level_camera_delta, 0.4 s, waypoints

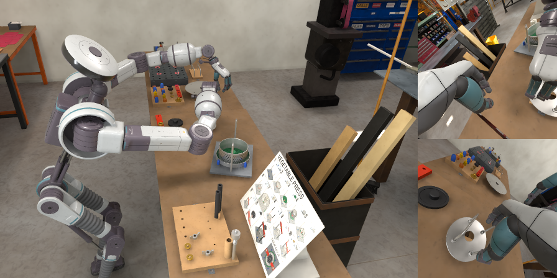R 24 1018 1874, 13 99 0, -6 0 100, 86, tips 21 4 153, 30 109 155, 5 112 154. L 106 914 2028, 0 100 1, -89 0 46, 16, tips 21 -40 153, 30 -76 155, 6 -76 155. Base. Camera 1107, 1 54 84, 100 -3 0

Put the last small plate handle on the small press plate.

R500503502500500500481t500509500i500497500m501494500 L500500500500500500501t500500500i500500500m500499499 B500500500
